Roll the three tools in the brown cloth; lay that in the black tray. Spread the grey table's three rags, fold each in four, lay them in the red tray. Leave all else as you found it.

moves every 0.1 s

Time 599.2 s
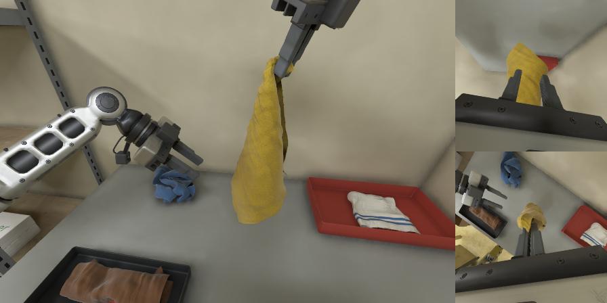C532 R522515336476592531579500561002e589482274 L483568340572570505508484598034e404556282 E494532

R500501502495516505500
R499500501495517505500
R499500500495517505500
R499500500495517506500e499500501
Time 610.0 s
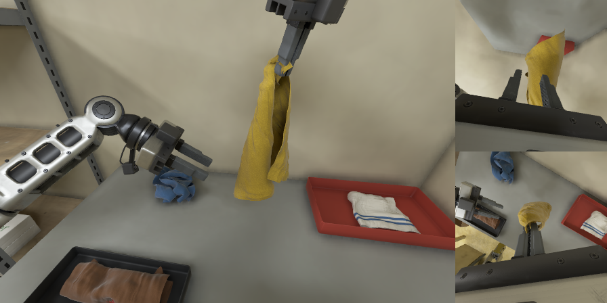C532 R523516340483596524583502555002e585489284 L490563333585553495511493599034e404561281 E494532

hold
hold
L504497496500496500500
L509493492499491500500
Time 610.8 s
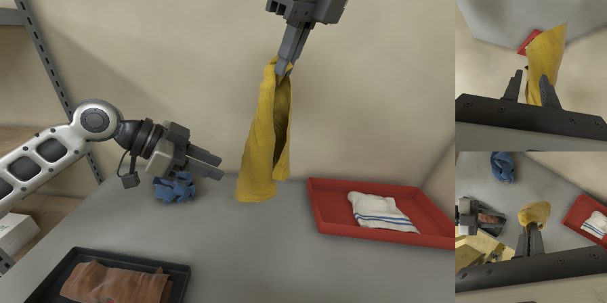C532 R523516340483596523583502555002e585489284 L497558326583553517483496598031e399559278 E494532

L518487486499482496500
L519488488499483495500
L518489490498485495500e503493505
L518490493498486496500
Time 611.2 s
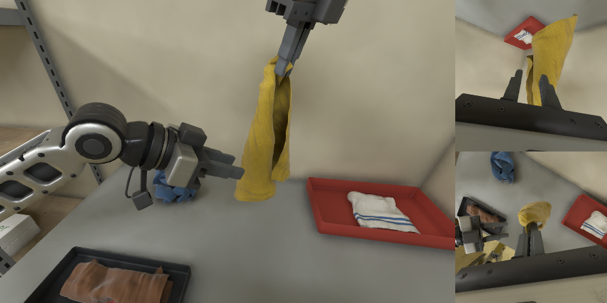C532 R523516340483596524583502555002e585489284 L505553322580548535460499592031e399557278 E494532

L518491496500487497500
L518492499500489498500
L518493502500489498500
L518493503500489499500
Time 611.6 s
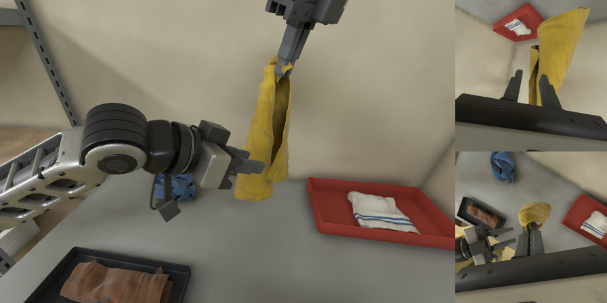C532 R523516340483596524583502555002e585489284 L513550322574546549445500583031e406556284 E494532

L518493503501490499500
L517494504501491499500
L514496504501493499500
L511496503501494499500
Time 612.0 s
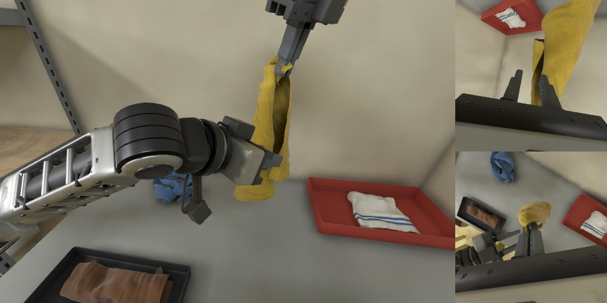C532 R523516340483596524583502555002e585489284 L519548323569544558435500576031e416555289 E494532

L506498502
hold
hold
hold
L505501504
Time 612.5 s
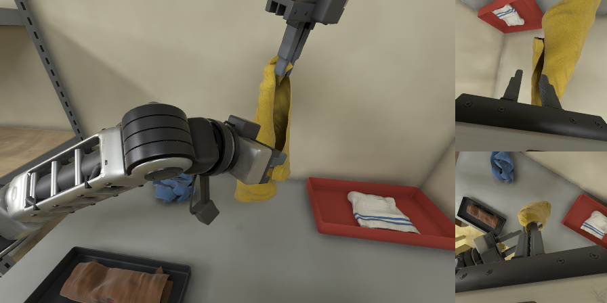C532 R523516340483596524583502555002e585489284 L520547323568543560434500575031e419555290 E494532

L510502509
L514503512
L515503514
L515503515
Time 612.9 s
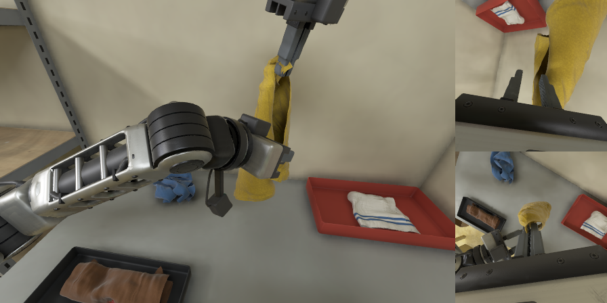C532 R523516340483596524583502555002e585489284 L526548328568544559434500575031e423556292 E494532

L515504514
L511505510
L508505506
L503507503500501500500
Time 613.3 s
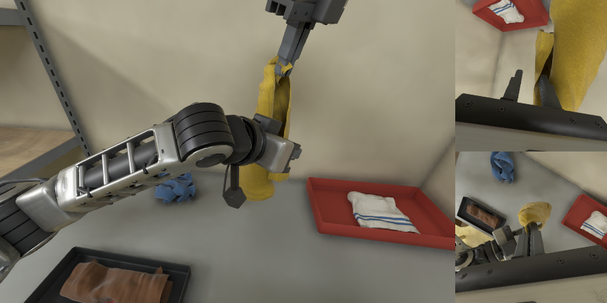C532 R523516340483596524583502555002e585489284 L531550333568544559434500575031e428556293 E494532

L501510501500503500500
L499513499500505500500
L499514498500507500500
L499515498500508500500
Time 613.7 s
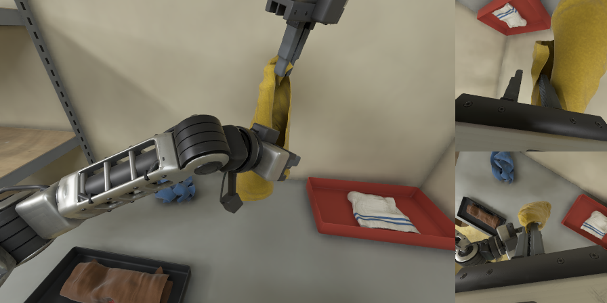C532 R523516340483596524583502555002e585489284 L531555333572544555439500579031e426559292 E494532

L499514499500508500500
L499513499500508501500
L499511499500508501500
L499511498500508500500
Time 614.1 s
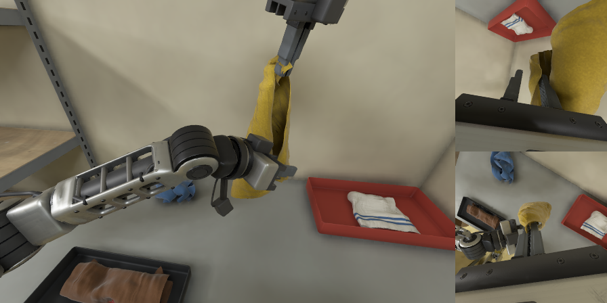C532 R523516340483596524583502555002e585489284 L530561332577544546449499586031e422560290 E494532

L499511498499508500500
L499510499499508500500
L499508499500507500500e493496499
L499507499501506500500
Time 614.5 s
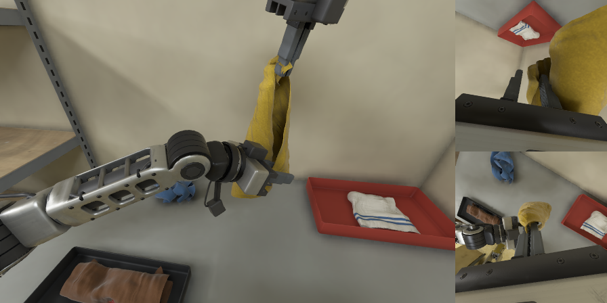C532 R523516340483596524583502555002e585489284 L530565331582544537459500591031e419560289 E494532

L499505500500505499500
hold
L500501500500501500500
hold
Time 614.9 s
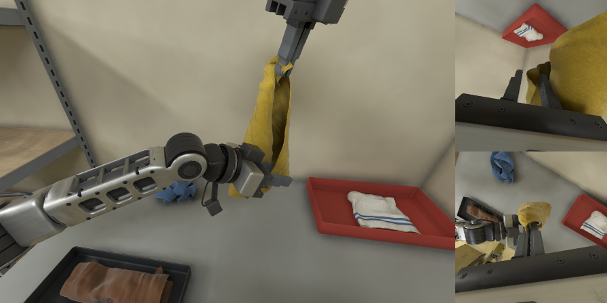C532 R523516340483596524583502555002e585489284 L530566331584543533463500593031e418560289 E494532

hold
hold
hold
hold
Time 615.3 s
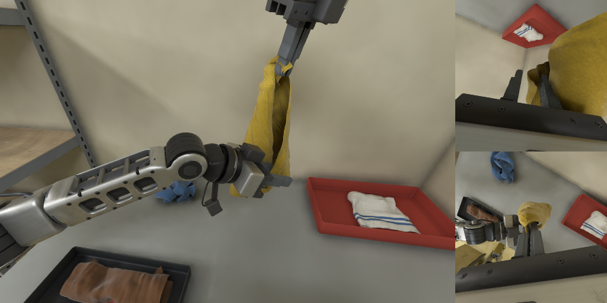C532 R523516340483596524583502555002e585489284 L530566331584544533464500593031e418560289 E494532

hold
hold
hold
L500500500500500500494
hold
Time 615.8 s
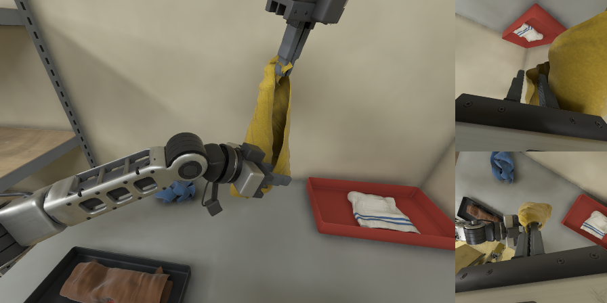C532 R523516340483596524583502555002e585489284 L530566331584544533464500593025e418560289 E494532

hold
hold
L500500500500500500492
hold
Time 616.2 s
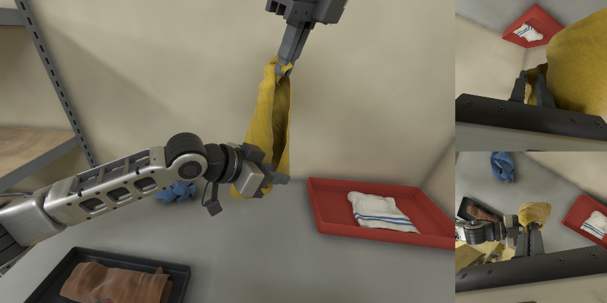C532 R523516340483596524583502555002e585489284 L530566331584544533464500593017e418560289 E494532

L500500500500500500492
hold
L500500500500500500497
hold
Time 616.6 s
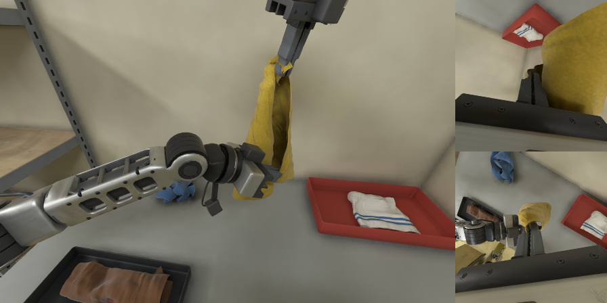C532 R523516340483596524583502555002e585489284 L530566331584544533464500593002e418560289 E494532

L500499500500500500495
hold
hold
hold
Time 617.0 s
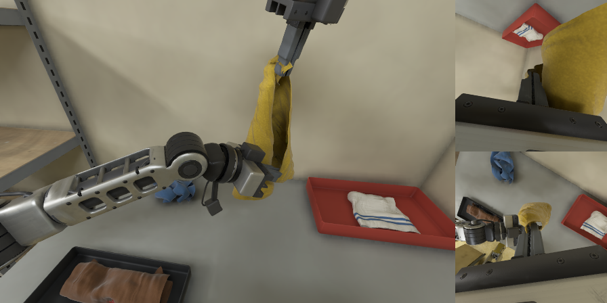C532 R523516340483596524583502555002e585489284 L530566331584544533464500593002e418559289 E494532

L500499500
hold
hold
hold
R499501502500504501500 L498499499498499501500
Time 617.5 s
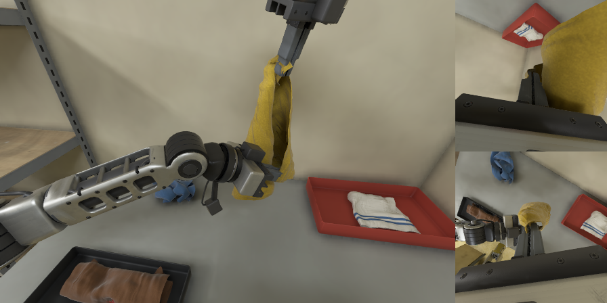C532 R523516340483596524583502555002e585489284 L530566331584544533464500593002e418559289 E494532

R498502503499508502500 L495499497497497502500
R497503504499510503500 L494498496496496503500
R497503504499511503500 L493498496496496503500
R496504505499513503500 L493498496495496503500
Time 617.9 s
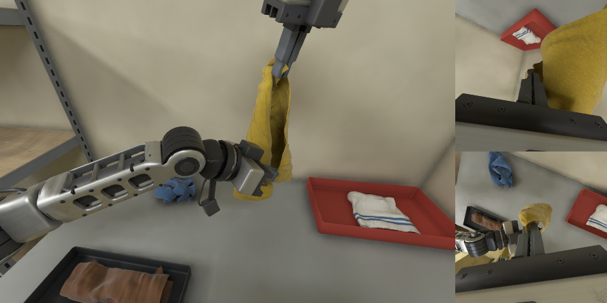C532 R522517342482595525590506543002e584489285 L528565330581548534459503591002e417558289 E494532

R496504505499514504500e496496498 L493499495495495504500
R496504506500515504500e497496498 L493498495495495504500
R496503505500515504500e497497499 L492498495494494504500
R495504506499516505500 L491498494494494504500
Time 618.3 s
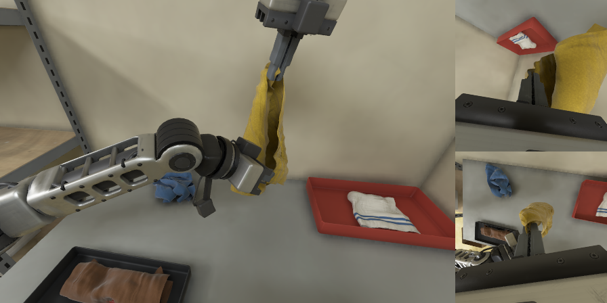C532 R521519344483595528597511523002e583487284 L524564328575555536452508587002e416555290 E494532

R495505506499517505500 L491498494494494504500
R495505507499518506500 L491498494494493504500
R495505506499518506500 L491498494494493504500
R495505507499518506500 L490497494495493505500
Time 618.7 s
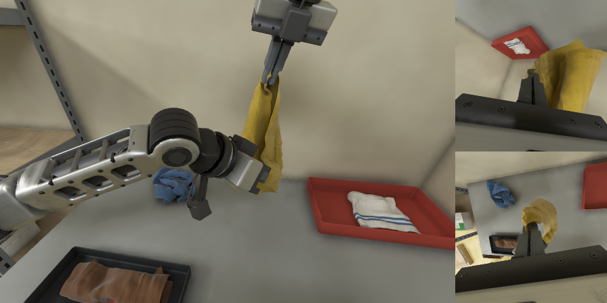C532 R518521347482594530598520497002e582487285 L520563325568563538443512581002e416552290 E494532

R495505507498518506500 L490497494495492505500
R495505507498518506500 L490497495494492504500
R494506507499517506500 L490497495494492503500
R494506508499517507500 L490497495495492504500
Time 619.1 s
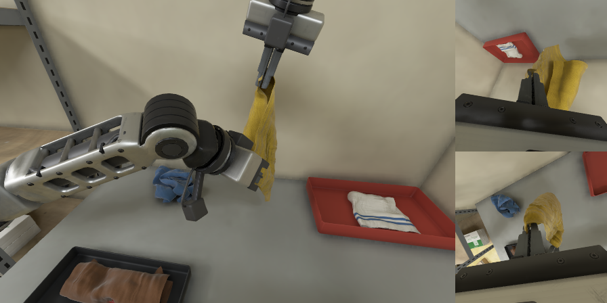C532 R516523350482593533592528472002e579487286 L516562323560570540433515573002e416548291 E494532

R494506507499518507500 L490496496496493504500
R494505507499518507500 L490496496496493503500
R494505507499517506500 L489497497496493503500
R493505508499516506500e492497501 L490497498496493503500
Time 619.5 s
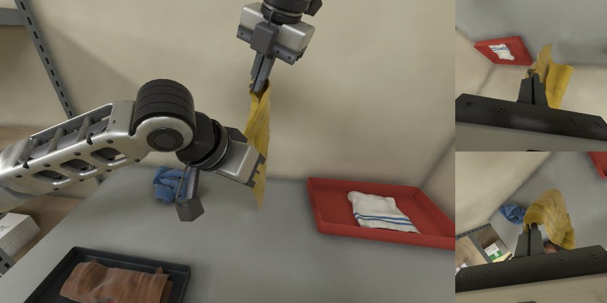C532 R513526353482592536578535449002e577486286 L512561321552575542425516565002e416545292 E494532

R493506508499515507500e492497501 L490496499496493503500
R493506508499515507500 L490495499496493502500
R493506507498515507500 L489495499496493502500
R491506508498515507500 L488494500495494503500
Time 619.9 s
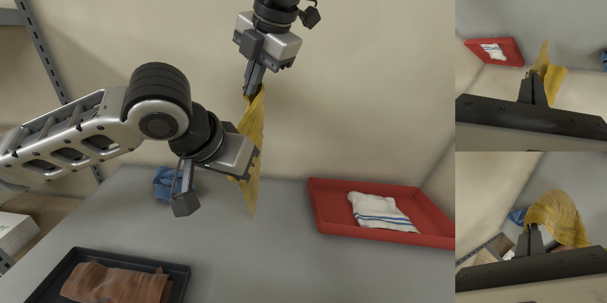C532 R510528356481591538561541432002e574486287 L507559321545579542419517556002e416542292 E494532

R490506509499516507500 L487493501494494503500
R490507509499516507500 L487491501493494503500
R490508510499516508500 L486491501493494503500
R489508510498516509500 L486490501493494503500
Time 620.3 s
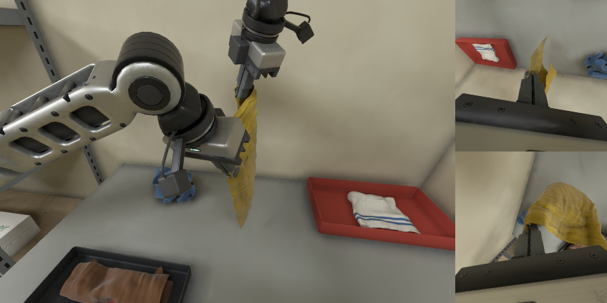C532 R506531360481589540539545420002e570486289 L502555321538585538413518547002e415537292 E494532

R488507511498517509500 L485490501493493503500
R487507511498516508500 L485489501493493503500
R488508510499516508500 L485489501492494503500
R488508510499515509500 L485489501492494503500
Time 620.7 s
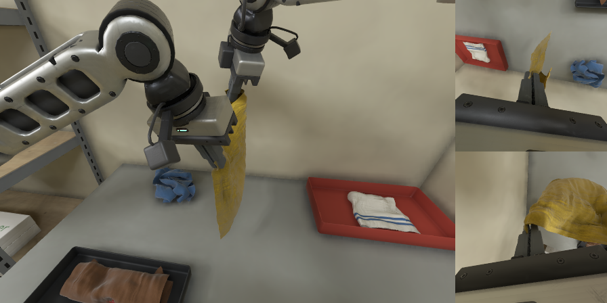C532 R501535364480588543513546412002e564487291 L495551321531590531409519536002e415533292 E494532

R488507510498515509500 L486489501493494504500
R488507510498514508500 L486489501493494504500
R489507509498514508500 L487489501493495503500e498487498
R490506509499513507500 L487490501494495503500e498483497
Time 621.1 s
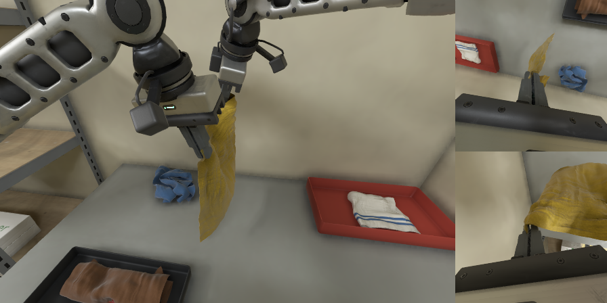C532 R496538369478587545488543411002e559489293 L489546322524594524405517527002e415528291 E494532

R490506508499512507500 L488491501494495503500e495481495
R491505507499510506500 L489492501495495503500e498482496
R492505507499509506500 L491492501495496503500e498484496
R493504506499508505500 L492493500496497503500e500487497
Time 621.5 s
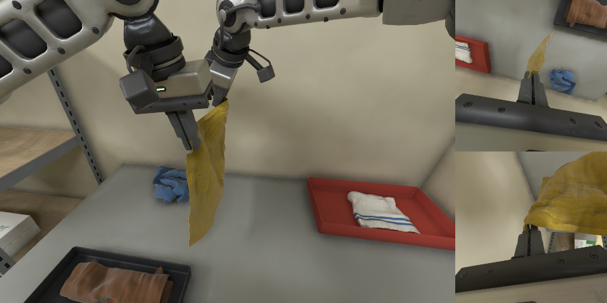C532 R492540372477585547470540413002e555491294 L485542322518597518403515519002e414521290 E494532

R495503505499507504500 L493495501497497502500e499489497
R497502502499504502500
L499499500
hold
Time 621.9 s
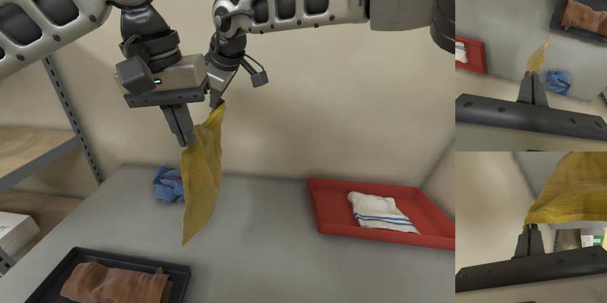C532 R490541373477585547463537415002e553492295 L483541322516597515402514516002e414518289 E494532

hold
hold
hold
hold
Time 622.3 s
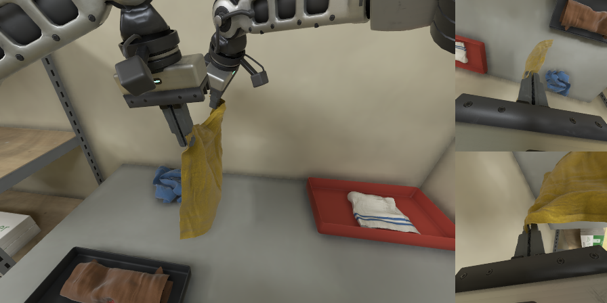C532 R490541373477585547463537415002e553492295 L483541322516597515402514516002e414518289 E494532

hold
hold
hold
hold
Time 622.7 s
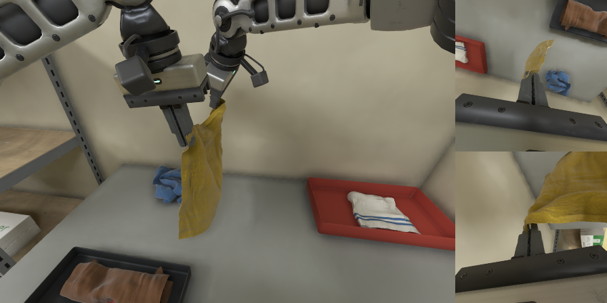C532 R491541373477585547464537415002e553492295 L483541322516597515402514516002e414518289 E494532

hold
hold
hold
hold
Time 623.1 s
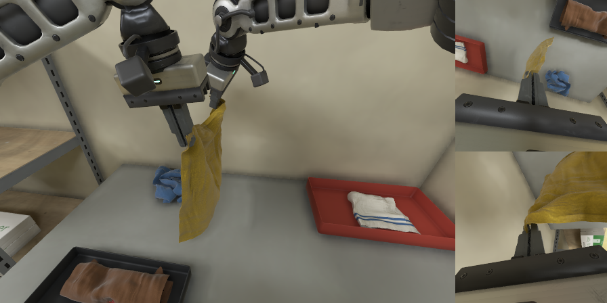C532 R491541373477585547464537415002e553492295 L483541322516597515402514516002e414518289 E494532

hold
hold
hold
hold
hold
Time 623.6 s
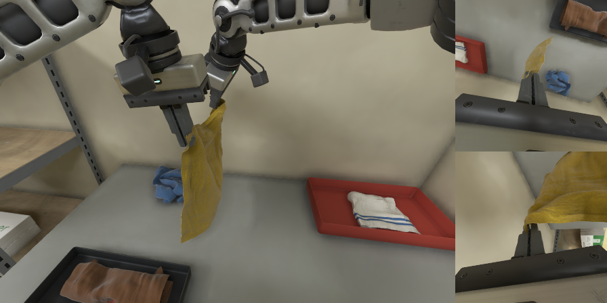C532 R491541373477585547464537415002e553492295 L483541322516597515402514516002e414518289 E494532

hold
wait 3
R499506501500500501500 L499506501
R498513502 L498513501
R498518503500500501500 L497518501
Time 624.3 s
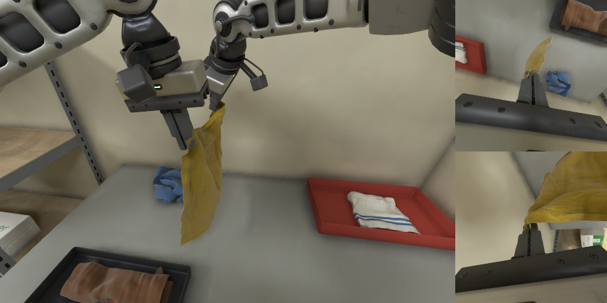C532 R490544374477585547463537415002e553492296 L482544322516597515402514516002e413520289 E494532

R497520503500500501500 L496520501
R496523503500500501500 L496522502
R496524503500500502500 L497523502
R497525502 L497524502
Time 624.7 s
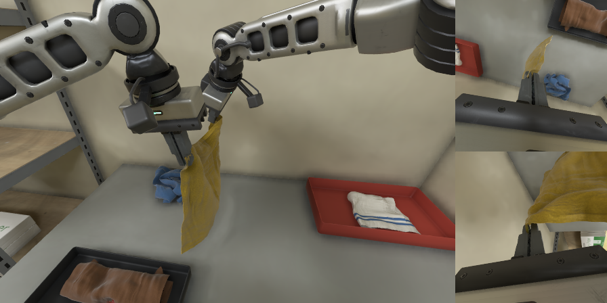C532 R489553375475585547463536415002e552496298 L481553323516597515402514516002e410525288 E494532

R498524502499499501500 L497524501
R498523502 L497523501
R499520502499500501500 L499522500
R503519500 L504519499
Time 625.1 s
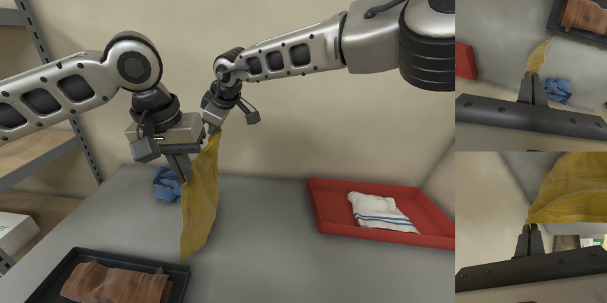C532 R488563376474585546463535414002e552500300 L480563323516597515402514516002e408531288 E494532

R509517498499501501500 L509517498499500500500
R516516497498502501500 L515516498
R521515497497503502500 L521515497499500499500e513505507
R525515496497503502500 L526515496499500498500e517502508
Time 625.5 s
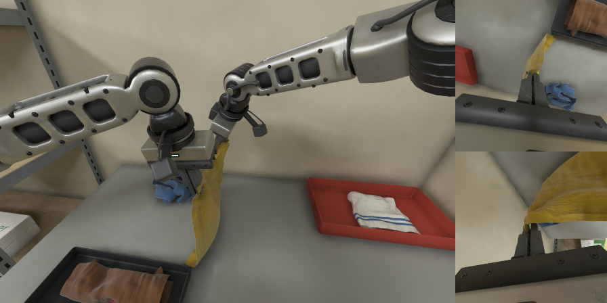C532 R494570375473586544460532414002e557501301 L486570322517598514402515516002e411534290 E494532

R528516495497503502500e521500498 L528515495498500498500e519505509
R529516495497504502500 L528516495
R528516496496504502500 L528516496498500499500
R526519496496504502500 L526519496498500499500
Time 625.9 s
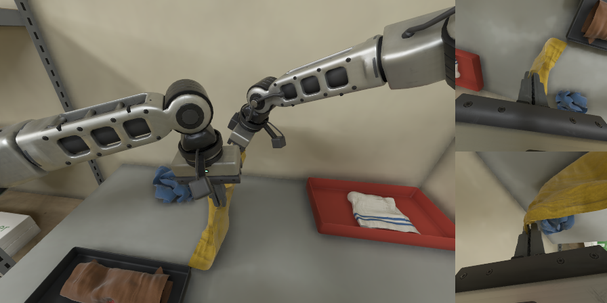C532 R506577373473587542455527415002e566502301 L498577321519598512403517516002e420537294 E494532

R524521496496504502500 L525520496498500498500
R524523496496504501500 L524522496
R525524496495504501500 L525523496498500498500
R526524496495505501500 L525524497498500498500
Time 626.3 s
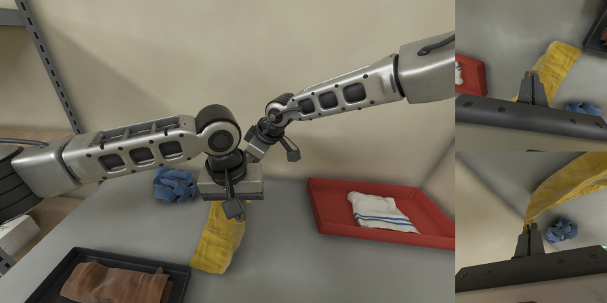C532 R516586371473589538449521416002e572505301 L509586319521597509403519515002e428542296 E494532

R526525496495505500500 L525525496498501498500
R525525496495505500500 L525525496498501498500
R524524496495506500500 L524525496498500498500
R524524496496506500500 L523524497498500498500
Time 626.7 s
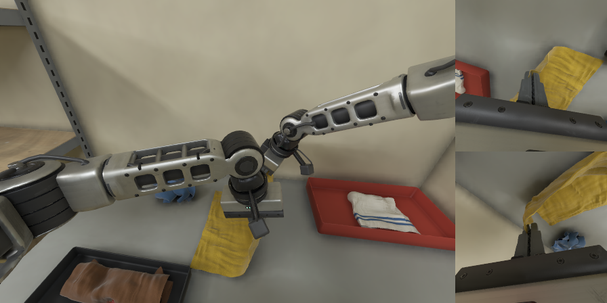C532 R527597370476591533443514419002e577510301 L519597317523597505404522516002e437549296 E494532

R522522496496506500500 L523522496498500498500e519509500
R522522496495506500500 L522521496498500498500
R522521497495506500500 L522520497498501498500
R522521497495506500500e513517500 L522521497498501498500
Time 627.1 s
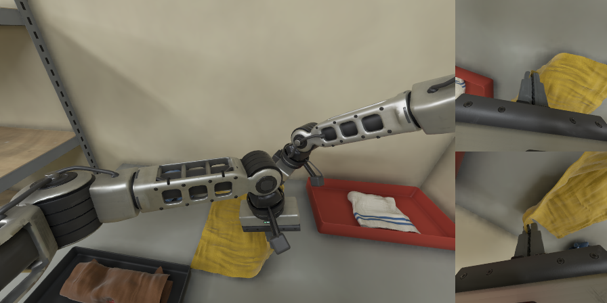C532 R536606368478593529436509424002e581515302 L529606316526597502405525516002e445553296 E494532

R521520497495506500500e516521499 L521521497498501499500
R521520496495507500500e516521498 L521520496498502498500
R521520497496507500500e513521499 L520519497498502498500
R519518497496507500500e511518498 L519518497498501498500
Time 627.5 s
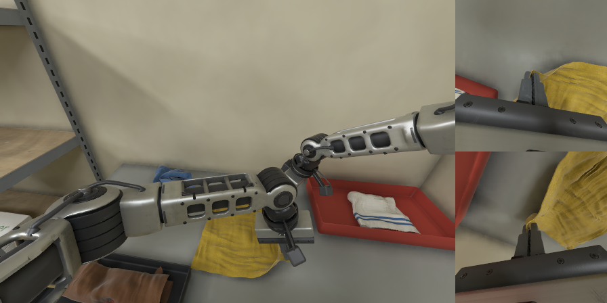C532 R545614367481595525429504430002e588523301 L538614315528596498406528517002e453558294 E494532

R518517497496506500500 L518517497498501498500
R516514498496506501500 L516515497
R514513498496505501500 L514513498499501498500
R512511498497505501500 L513510498
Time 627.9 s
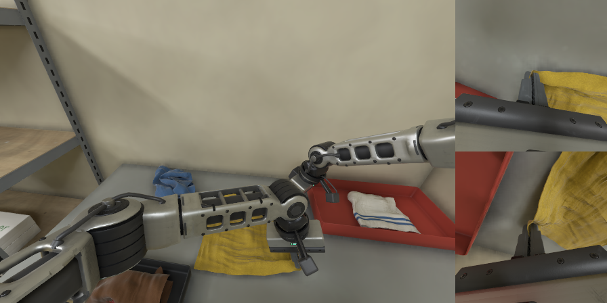C532 R552621366482596520423499436002e590529301 L545621314530595496406531518002e460561292 E494532

R511509498497505501500 L511509498500500498500
R510508498497504501500 L510508498500500498500
R509507499498504501500 L509507499500500498500
R508506499498503501500 L508505499
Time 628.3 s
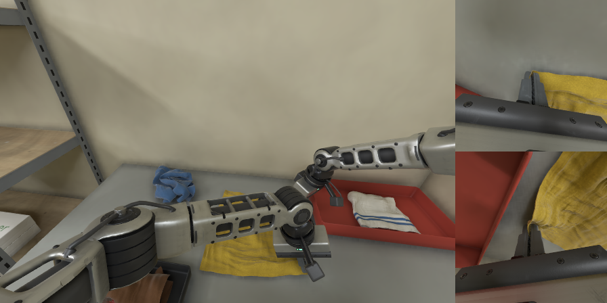C532 R557624365482597518419496441002e591532300 L549624313533594495407533518002e464564290 E494532

R506504499498503501500 L506504499500499499500
R504502499 L503502500
L501501500500500499500
R500501500
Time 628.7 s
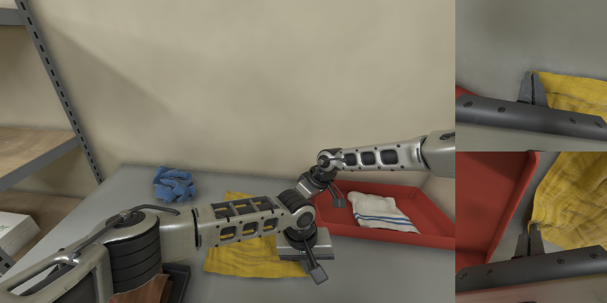C532 R559625365481597517418494443002e592533300 L551626313534594496408534518002e466564289 E494532

hold
hold
hold
R500502502 L500501499500500501500
R501502504 L500501497
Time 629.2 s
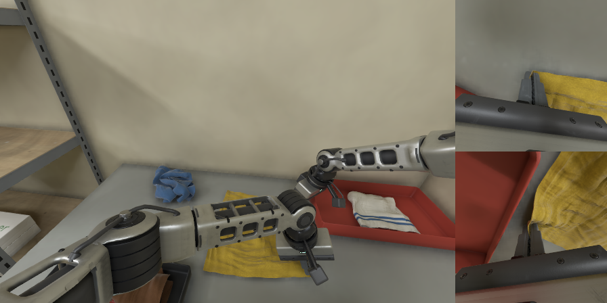C532 R559626365481597517418494443002e592533300 L551626312533594495407533518002e466564289 E494532

R502503506 L501501496500500502500
R502503507 L500502495500500502500
R502503506 L501502495
R502503505500500499510 L500502496500500501510
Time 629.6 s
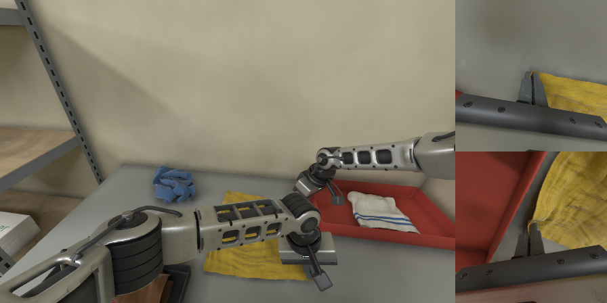C532 R559626368481597517418494443002e591535301 L551626310531595496407532518007e466564289 E494532

R502503504500500499505 L501501497500500501505
R502503502500500500510
R501500502 L501500499
R502499502500500500508 L502500499500500500512
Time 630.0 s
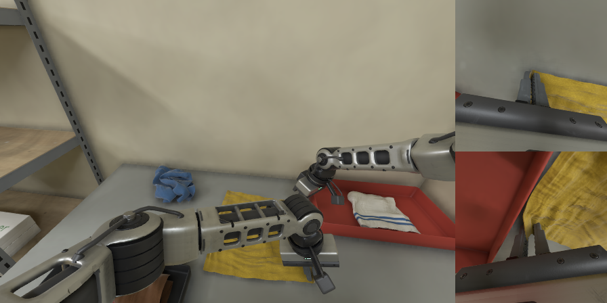C532 R560627369481597517418494443017e590536301 L551626310531595496407531518004e467564289 E494532

L502500498
R502500501 L503500498
R504500503 L504500497
R506499505 L506499496
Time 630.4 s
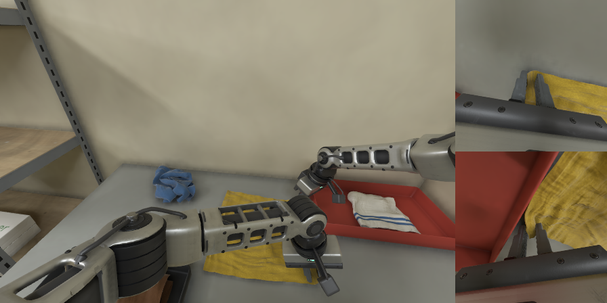C532 R561627370482597517418494443017e590536301 L553626308531595496407531518016e468564288 E494532

R505497505 L507498495
R503495504500500500503 L506496496500500500503
R502491502501499500500 L503491498501501500500
R500487500501498500506 L500486501502502500510
